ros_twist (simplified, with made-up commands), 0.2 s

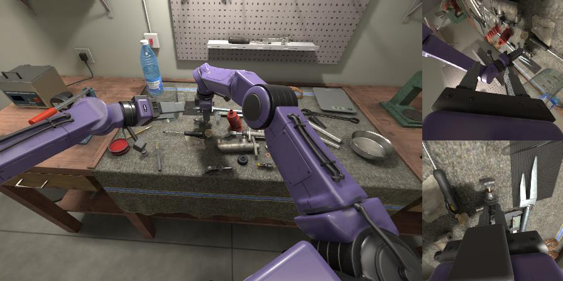R 705 -323 947, 15 -9 -98, 85 -50 17, 14. L 570 -147 1125, 16 -93 -34, 64 36 -68, 55. Camera 122 -38 1457, 62 -33 -72, -47 -88 0

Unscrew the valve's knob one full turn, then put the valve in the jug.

right_twist: {linear: {x: 0.000, y: 0.000, z: 0.013}, angular: {x: 0.00, y: 0.00, z: 0.00}}
right_gripper: {position: 0.000}
left_twist: {linear: {x: 0.000, y: 0.000, z: 0.000}, angular: {x: 0.03, y: -0.21, z: -0.09}}
left_gripper: {position: 0.055}
